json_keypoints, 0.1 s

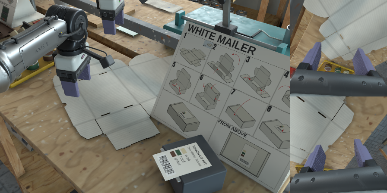R 397 -136 152, -1 2 -100, -10 -99 -1, 66. L 434 154 188, 1 -1 -100, -12 -99 1, 73. Base. Camera 660 -738 604, -11 78 -62, 99 13 0
{"right": {"points": [397.6, -137.9, 272.2, 401.2, -93.2, 152.8, 392.4, -178.9, 151.5]}, "left": {"points": [433.2, 155.2, 308.3, 429.1, 108.4, 188.6, 439.9, 200.3, 188.0]}, "base": [0.0, 0.0, 0.000]}

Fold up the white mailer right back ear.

{"right": {"points": [435.2, -126.7, 236.0, 430.3, -98.9, 116.6, 437.8, -149.1, 115.4]}, "left": {"points": [392.4, 149.5, 264.3, 397.2, 118.9, 145.0, 389.4, 175.3, 143.8]}, "base": [0.1, 0.1, 0.001]}
